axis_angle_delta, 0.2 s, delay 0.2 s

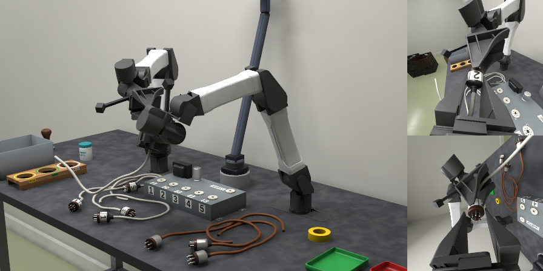R 350 -39 301, 18 96 -22, -3 -22 -98, 41. L 360 -19 296, -29 -94 -18, -86 34 -37, 31. Camera 1539 1267 692, -71 -65 -25, -67 74 -2

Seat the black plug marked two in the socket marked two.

right position: -0.2 0.1 0.2; rotation: 0.37 -0.64 0.67 0.9; gripper: 4.6
left position: -0.1 0.1 0.2; rotation: -0.76 0.44 -0.47 0.7; gripper: 2.1
